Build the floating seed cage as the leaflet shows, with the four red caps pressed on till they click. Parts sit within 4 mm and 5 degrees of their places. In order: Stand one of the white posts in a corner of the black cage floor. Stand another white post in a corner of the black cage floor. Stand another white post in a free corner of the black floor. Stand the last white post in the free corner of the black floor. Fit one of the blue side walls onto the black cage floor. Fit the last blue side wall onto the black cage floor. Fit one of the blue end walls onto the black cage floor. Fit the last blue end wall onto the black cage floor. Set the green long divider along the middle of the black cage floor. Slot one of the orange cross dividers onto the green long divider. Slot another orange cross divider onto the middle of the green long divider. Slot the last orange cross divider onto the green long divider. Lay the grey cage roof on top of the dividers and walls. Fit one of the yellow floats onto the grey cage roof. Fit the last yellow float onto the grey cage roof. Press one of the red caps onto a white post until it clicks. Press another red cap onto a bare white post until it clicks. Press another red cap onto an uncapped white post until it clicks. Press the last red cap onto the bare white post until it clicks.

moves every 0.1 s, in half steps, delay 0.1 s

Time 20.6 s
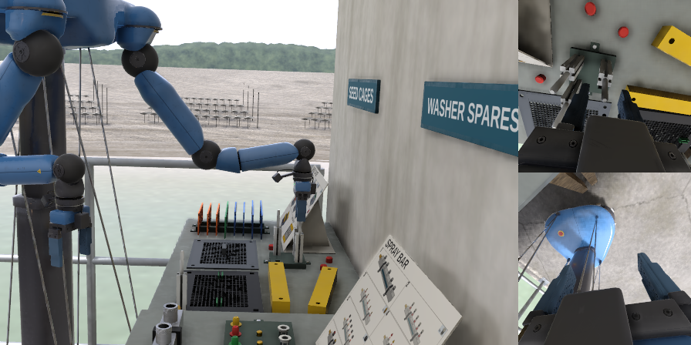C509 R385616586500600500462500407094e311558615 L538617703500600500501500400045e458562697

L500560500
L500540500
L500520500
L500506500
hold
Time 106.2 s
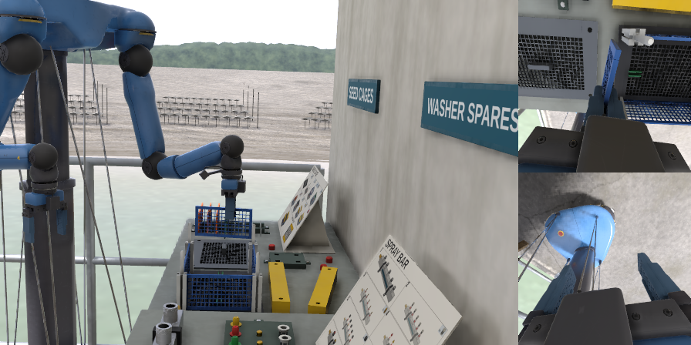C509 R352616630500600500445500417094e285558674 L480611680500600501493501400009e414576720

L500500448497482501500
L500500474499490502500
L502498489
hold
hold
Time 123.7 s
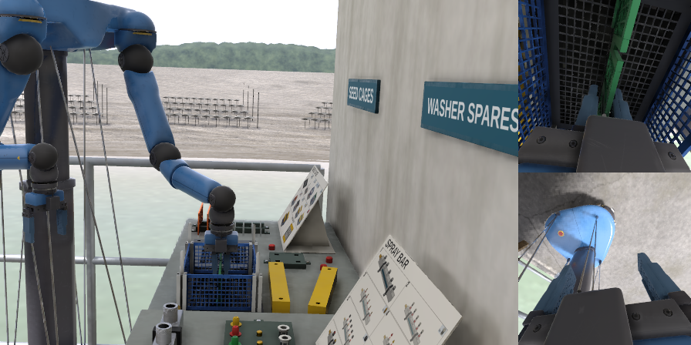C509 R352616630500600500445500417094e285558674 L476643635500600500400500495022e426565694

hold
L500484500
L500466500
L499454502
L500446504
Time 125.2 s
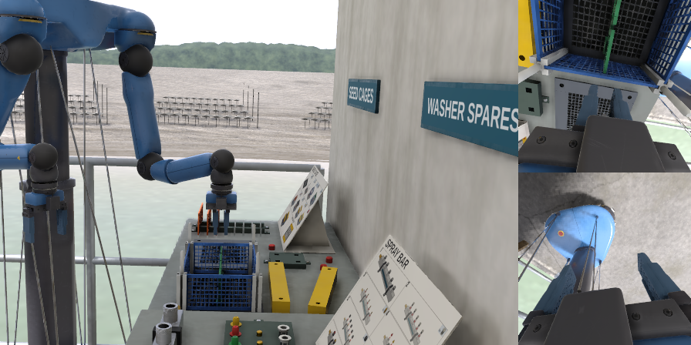C509 R352616630500600500445500417094e285558674 L473622677500600499400500495022e409577721

L491500611503502499500
L491500611
L491500611
L491502611
L491502611
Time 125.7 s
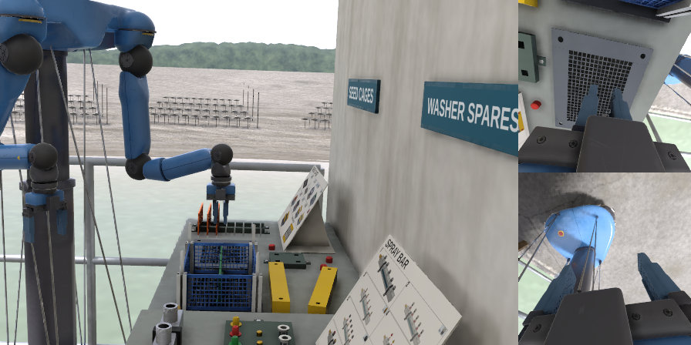C509 R352616630500600500445500417094e285558674 L471621707500600500400500496022e397579731

L491502611
L491502611
L491502611500502500500
L493502612
L492504613
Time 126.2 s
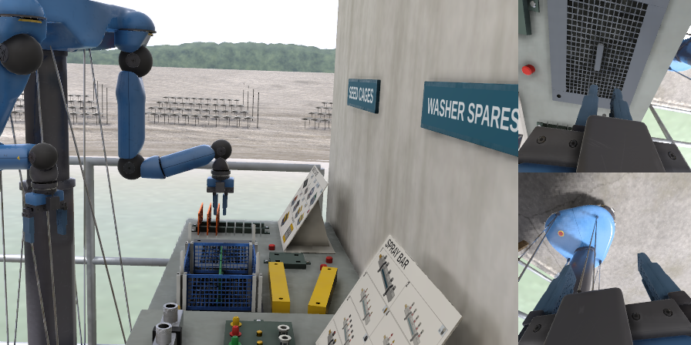C509 R352616630500600500445500417094e285558674 L468622738500600499400500497022e390579731

L492504613
L491504611
L491504611503502499500
L492504613
L492504613
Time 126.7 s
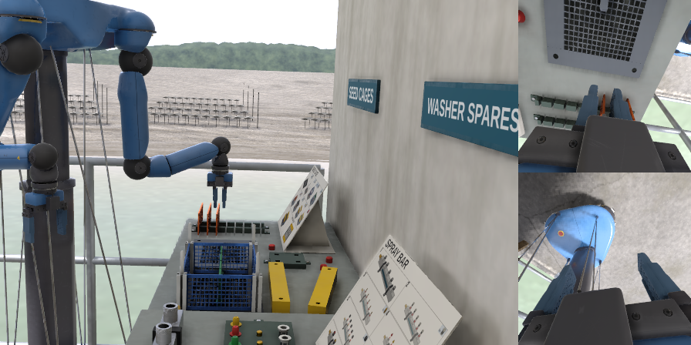C509 R352616630500600500445500417094e285558674 L466622768501600499400501498022e395579732

L490504612
L490504612
L490504612502500501500
L490504612
L491504611
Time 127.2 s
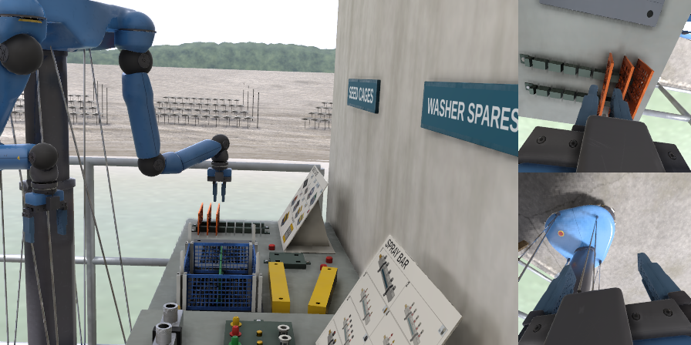C509 R352616630500600500445500417094e285558674 L463624798500600499400500498022e405578742

L491504599
L492502583
L496500554
L498500529
hold
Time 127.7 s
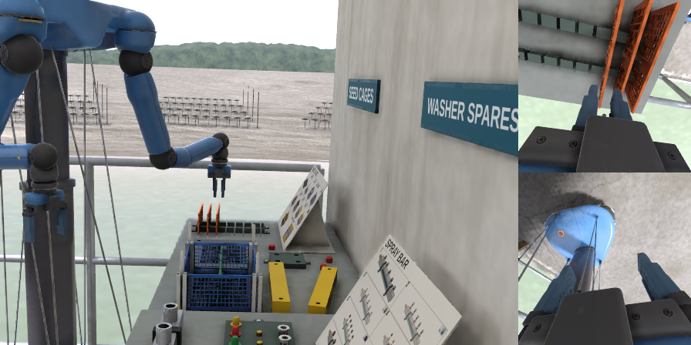C509 R352616630500600500445500417094e285558674 L462624820500600499400500498022e413574756

hold
hold
L500500500
L500502500
L500510493
L502522482
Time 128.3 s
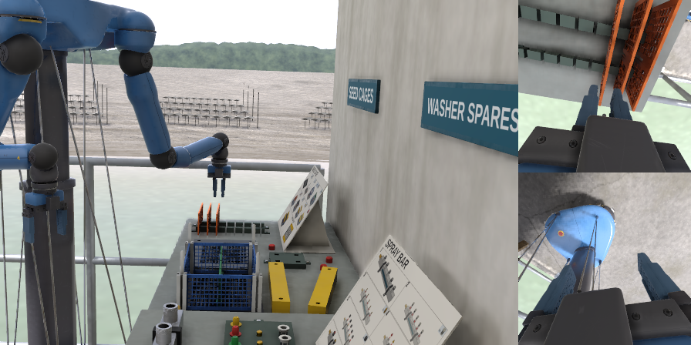C509 R352616630500600500445500417094e285558674 L462624821500600500400500498022e413574757

L502538468
L501552458
L500558455
L500556455
L501550461
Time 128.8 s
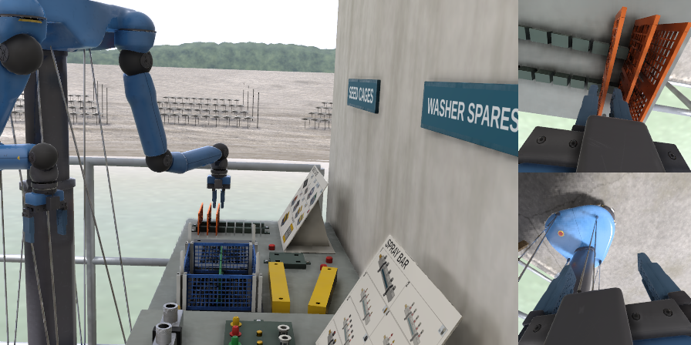C509 R352616630500600500445500417094e285558674 L462636812500600500400500498022e410576751

L501540469
L501526479
L500514488500502500500
hold
hold
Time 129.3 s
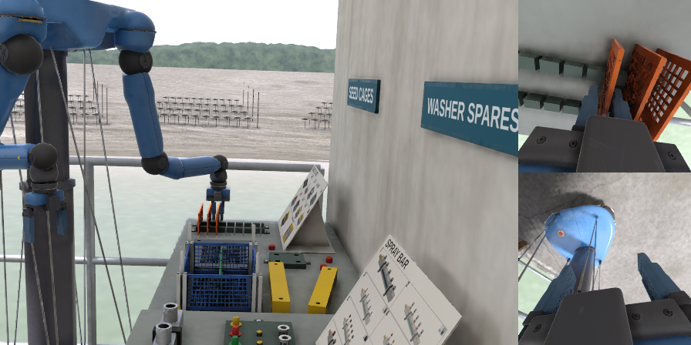C509 R352616630500600500445500417094e285558674 L462646804500600500400500498022e408577746

L500500500500500500478
hold
hold
L500498500
hold
hold
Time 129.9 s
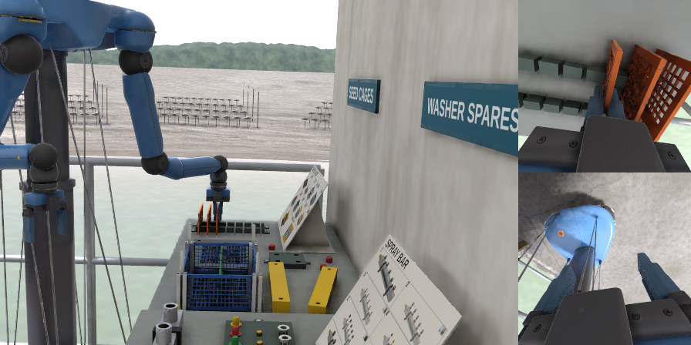C509 R352616630500600500445500417094e285558674 L462646804500600500400500499009e408577746

L500498500
L500486500
L500470500
L498450499
L498436499
L500446500
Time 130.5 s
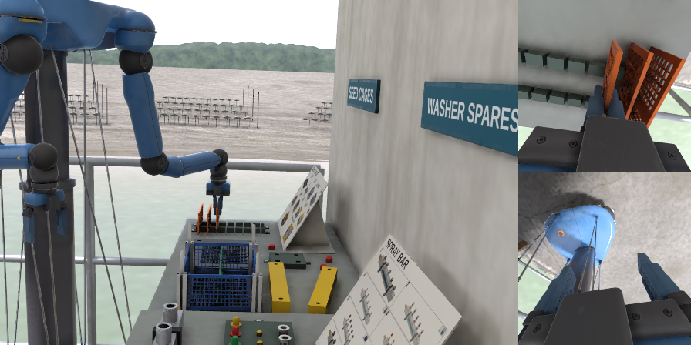C509 R352616630500600500445500417094e285558674 L462637804500600500400500499009e407577746

L500464500
L500482500
hold
hold
L501498487500502500500
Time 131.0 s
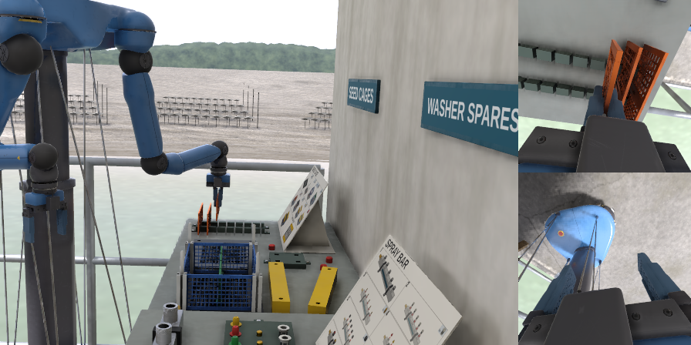C509 R352616630500600500445500417094e285558674 L462631804500600500400500499009e407577746

L503494466500506500500
L505492437500512500500
L505490411500516500500
L505486399500520500500
L506486397498520499500
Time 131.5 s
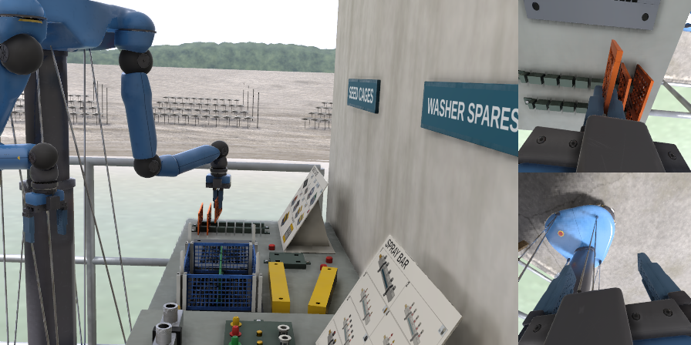C509 R352616630500600500445500417094e285558674 L463629788500600501400500509009e402579739

L507486396498520499500
L507486396500520500500
L509484397499520502500
L507484396497520501500
L507484396498520499500
